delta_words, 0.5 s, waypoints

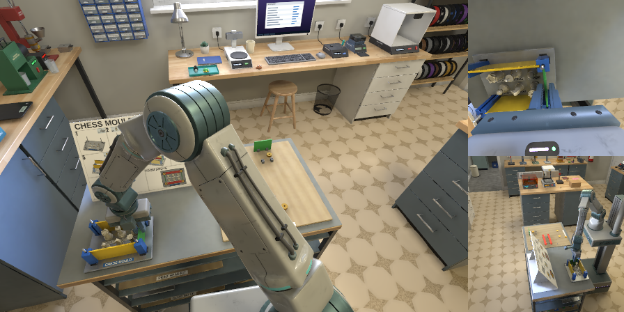R -298 673 349, 0 100 0, 98 0 21, 12. Base. Camera 747, 0 71 71, 100 0 0

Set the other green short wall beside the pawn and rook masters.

R right 44 up 39 away 44 cw 10 open 6 B500500500
